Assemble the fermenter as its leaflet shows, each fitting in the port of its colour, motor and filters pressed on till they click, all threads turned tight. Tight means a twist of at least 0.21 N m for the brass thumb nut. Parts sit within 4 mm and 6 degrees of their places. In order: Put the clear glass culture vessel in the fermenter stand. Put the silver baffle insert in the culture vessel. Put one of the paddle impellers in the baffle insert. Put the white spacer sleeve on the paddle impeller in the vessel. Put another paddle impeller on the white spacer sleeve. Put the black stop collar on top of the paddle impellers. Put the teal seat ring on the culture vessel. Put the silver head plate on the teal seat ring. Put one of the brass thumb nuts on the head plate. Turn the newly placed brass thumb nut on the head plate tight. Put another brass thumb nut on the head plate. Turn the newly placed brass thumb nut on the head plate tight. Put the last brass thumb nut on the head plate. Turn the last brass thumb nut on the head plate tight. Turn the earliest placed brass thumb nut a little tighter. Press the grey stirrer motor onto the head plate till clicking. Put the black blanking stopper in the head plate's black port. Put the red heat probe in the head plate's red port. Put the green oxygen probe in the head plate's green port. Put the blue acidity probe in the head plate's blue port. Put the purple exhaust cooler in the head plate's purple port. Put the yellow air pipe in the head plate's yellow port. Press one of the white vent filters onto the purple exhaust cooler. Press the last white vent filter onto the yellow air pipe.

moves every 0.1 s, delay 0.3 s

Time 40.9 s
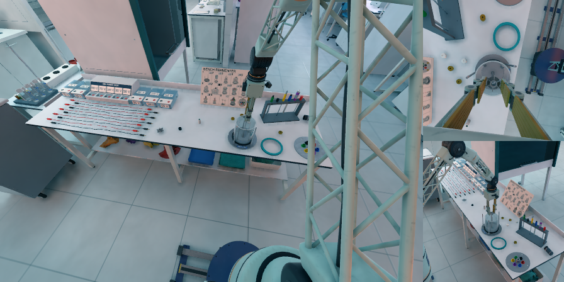C551 R556660432500600499486499401045e556489353

R500504501
R500505500501500501500
R500505500
R500505500
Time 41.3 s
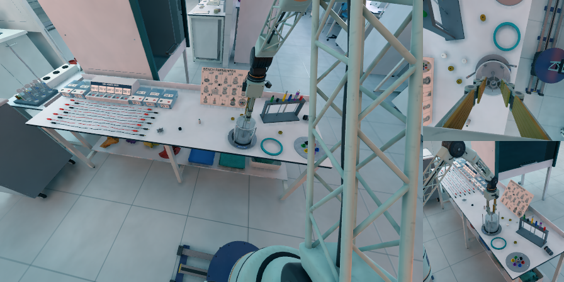C551 R556661433500600499486499401045e556489353

R500504500
R500503500
hold
hold
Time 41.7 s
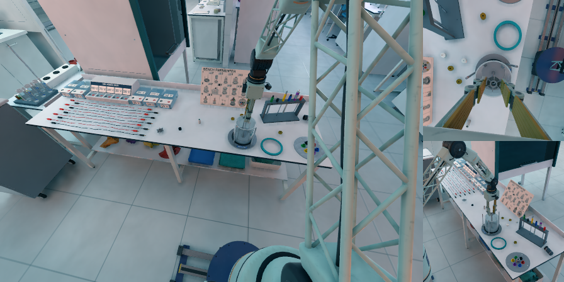C551 R556663433499600500486500401045e556490354

R500506500
R500514500
R500526500
R500535500
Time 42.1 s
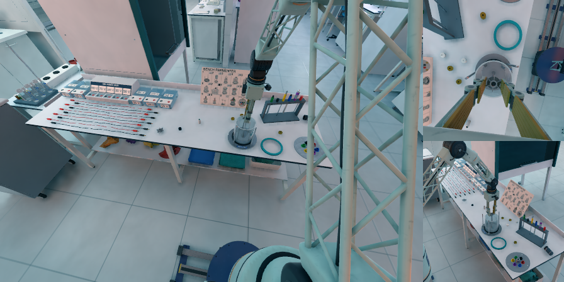C551 R556664433500600500486500401045e556490355

R500541500
R500543500
R500542500
R500541500
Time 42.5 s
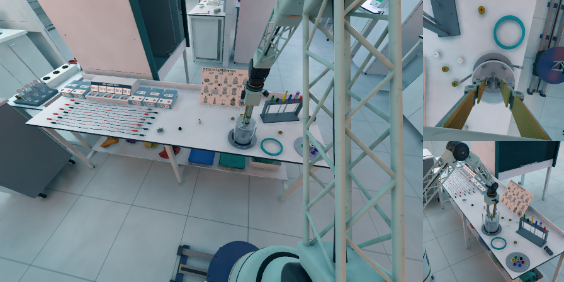C551 R556675433499600499486499401045e556496360

R500536499
R500528499
R500517500
R500511500
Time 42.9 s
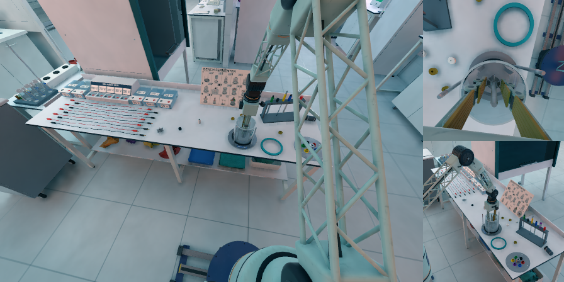C551 R556693433499600499486499401045e556508368

hold
R500501500
hold
hold
